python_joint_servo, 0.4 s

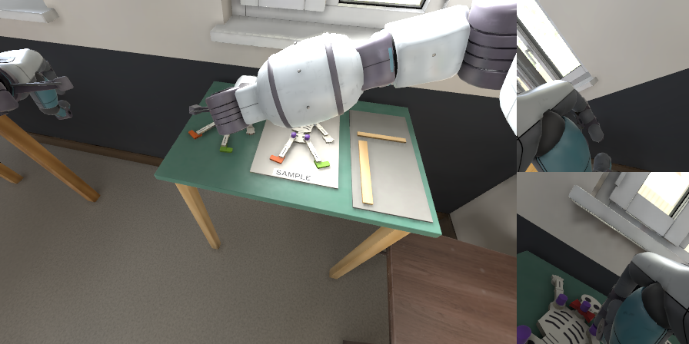R joints 131 18 -116 105 26 -89 118, 826 39 36, 44 -11 -89, 86 -24 46, 0, tips 30 55 100, 25 63 154, 8 54 93. L joints 147 86 -114 135 26 -78 87, 665 462 171, 36 21 -91, -79 -45 -42, 8, tips 25 -38 133, 26 -79 136, 9 -54 93. Torso joints 276. Base. Camera 249 1 475, 59 1 -81, 2 -100 0
right.servo_j([2.282, 0.313, -2.017, 1.828, 0.455, -1.550, 2.053])
right.gripper.move(0.000)
right.move_thumb(0.030, 0.055, 0.100)
right.move_index(0.025, 0.063, 0.154)
right.move_middle(0.008, 0.054, 0.093)
left.servo_j([2.559, 1.502, -1.991, 2.350, 0.460, -1.360, 1.522])
left.gripper.move(0.008)
left.move_thumb(0.025, -0.038, 0.133)
left.move_index(0.026, -0.079, 0.136)
left.move_middle(0.009, -0.054, 0.093)
torso.move(0.276)
base.move(0.000, 0.000, 0.000)

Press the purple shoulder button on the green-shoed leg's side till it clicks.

right.servo_j([2.307, 0.322, -2.000, 1.843, 0.491, -1.553, 2.026])
right.move_index(0.027, 0.055, 0.152)
right.move_middle(0.008, 0.054, 0.094)
left.servo_j([2.560, 1.502, -1.990, 2.350, 0.461, -1.361, 1.522])
left.gripper.move(0.009)
